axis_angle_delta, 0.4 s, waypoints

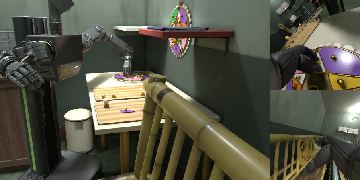R 390 -576 259, 72 1 -69, 53 -65 54, 81, tips 13 -10 103, 18 89 104, 3 90 105, -11 90 102, -24 88 86. L 242 577 34, 0 0 -100, -16 99 0, 15, tips 13 -26 105, 20 -56 105, 6 -51 105, -8 -34 52, -18 -33 47. Base. Camera 815 -1084 437, -27 92 -29, 96 29 1

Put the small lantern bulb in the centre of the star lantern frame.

right position: 0.0 0.0 0.0; index: 0.0 0.0 0.0; middle: 0.0 0.0 0.0; ring: 0.0 0.0 0.0
left position: 0.9 -4.8 4.7; rotation: -0.01 0.01 -1.00 4.7; gripper: 5.4; thumb: 0.0 1.9 0.0; index: 0.0 -1.7 0.0; middle: -0.1 -2.1 0.0; ring: 0.0 0.0 0.3; little: 0.0 0.0 0.1
base: 0.0 0.0 0.0
